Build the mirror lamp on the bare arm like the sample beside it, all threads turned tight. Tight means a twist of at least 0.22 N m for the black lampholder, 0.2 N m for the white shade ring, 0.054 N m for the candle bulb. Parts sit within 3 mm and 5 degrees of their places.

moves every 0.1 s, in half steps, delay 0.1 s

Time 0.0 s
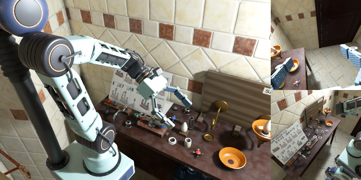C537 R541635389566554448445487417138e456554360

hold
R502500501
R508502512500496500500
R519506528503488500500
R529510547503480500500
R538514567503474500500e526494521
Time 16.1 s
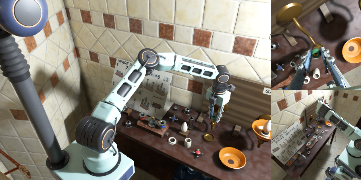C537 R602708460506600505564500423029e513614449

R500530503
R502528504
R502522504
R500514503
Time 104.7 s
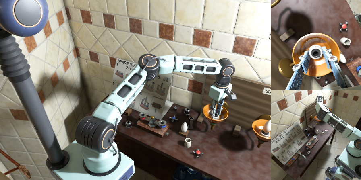C537 R602702460500600500415500448039e514622451

R498500499500606500500
R497500500500606500500
R497500500500604500500
R497502500498608499500
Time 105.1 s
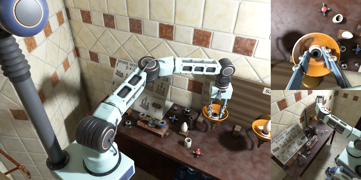C537 R602702460500600500403500525039e514625452

R497502500498608499500
R497500500498606499500
R497500500498600499500
R497500500498562499500
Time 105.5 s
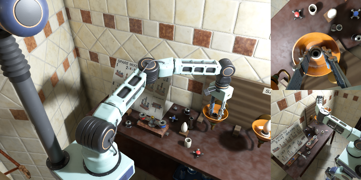C537 R602702460500600500451500587039e514627452

hold
hold
hold
R497500500499500502510
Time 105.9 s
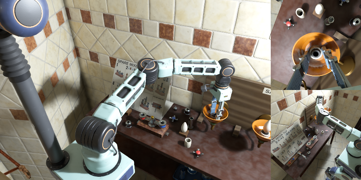C537 R602702460500600501477499597039e514627453

hold
hold
hold
R501500498500476500500
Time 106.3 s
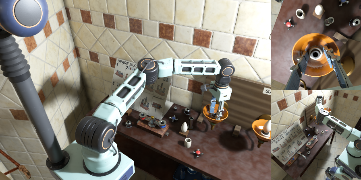C537 R601702460500600500477500597050e514627453

R501498498500434500500
R500498500500406500500e499500502
R500498500500400500500
R500500500500398500500
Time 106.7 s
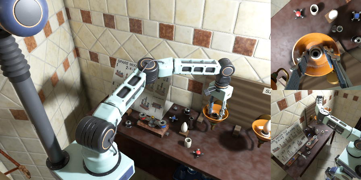C537 R601702460500600500425500566050e513627453

R500498500500398503500
R501498498499396502500
R502500501500398500500
R500500500502396501500
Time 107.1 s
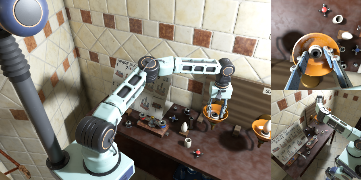C537 R601702460500600500400500503050e514625452

R500500500502398501500
R501500498500398500500
R499500502500398500500e501492498
R500500500500398500500
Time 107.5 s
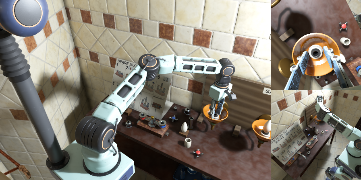C537 R601702460500600500426500432050e514622451

R500500500500396500500
R500502500499398502500
R500504500500400503500
R500502500502422501500
